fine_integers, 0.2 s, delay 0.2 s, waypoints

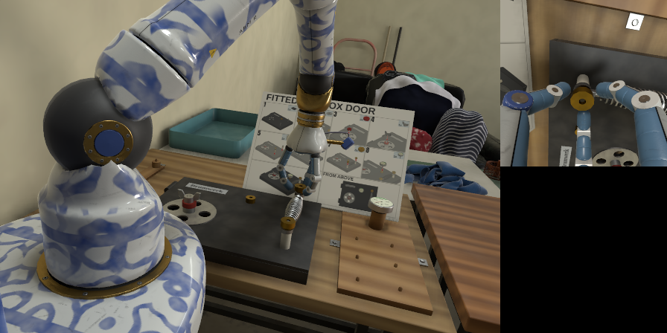R 511 -194 85, 0 0 -100, -93 36 -1, 36, tips 0 -26 147, 22 13 146, -22 13 146. Camera -272 -256 414, 91 22 -35, 27 -96 9
51104,-19404,8497,-17798,25881,-95,3580,0,-2629,14681,2218,1287,14643,-2215,1316,14639

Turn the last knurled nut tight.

51134,-19343,8534,-17704,25935,-91,2562,0,-2029,14681,1818,1087,14643,-1815,1016,14639
